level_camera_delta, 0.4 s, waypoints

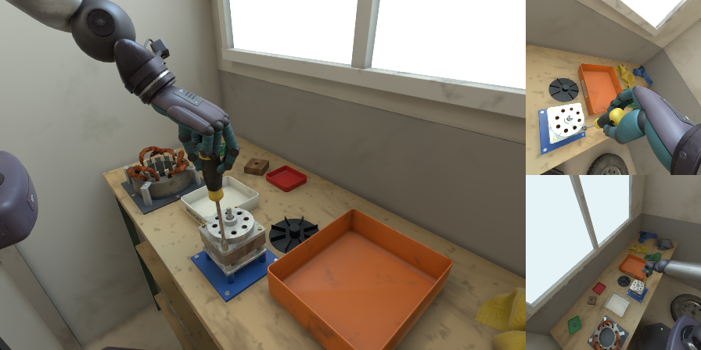R -100 236 439, -1 100 0, 100 1 -9, 24, tips 15 27 125, 24 66 126, 6 65 125, -10 42 56, -22 42 51. Base. Camera 1360, -3 51 86, 100 5 0

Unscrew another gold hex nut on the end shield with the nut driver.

R501499498500453500485t501518494i498489497m500492496r500500500l500500500 B500500500
